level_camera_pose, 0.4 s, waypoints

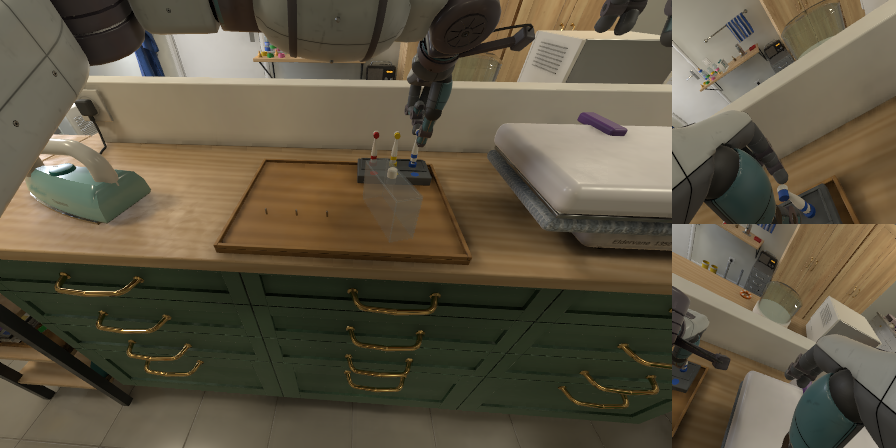R 349 22 383, 0 100 0, 31 0 95, 119, tips 21 -14 152, 30 130 154, 6 130 155. L 179 223 572, 0 100 5, 2 5 -100, 17, tips 21 -32 153, 23 -84 155, 9 -54 90. Camera 342, 0 65 76, 100 0 0
R587505346500600500531500595119t500500500i500500500m500500500 L545556393500600505502505400017t500500500i500500500m500500500

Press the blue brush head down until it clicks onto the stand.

L546557391503600505450505414042t500518500i498482500m500500503
